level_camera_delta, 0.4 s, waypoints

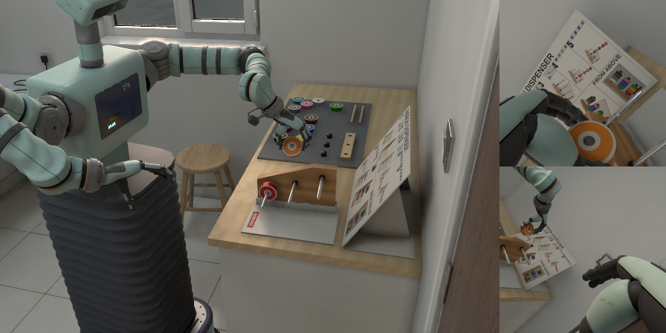R -230 536 824, 47 86 18, 81 -50 30, 81, tips 13 -10 103, 18 89 104, 3 90 105. L 91 626 1168, 2 99 13, -99 0 13, 49, tips 13 -7 105, 17 -68 105, 4 -68 105. Base. Camera 875, -2 51 86, 100 5 0

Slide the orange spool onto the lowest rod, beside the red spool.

R501499502t500500500i500500500m500500500 L494509495505501499485t500485499i499509499m500505499 B500500500
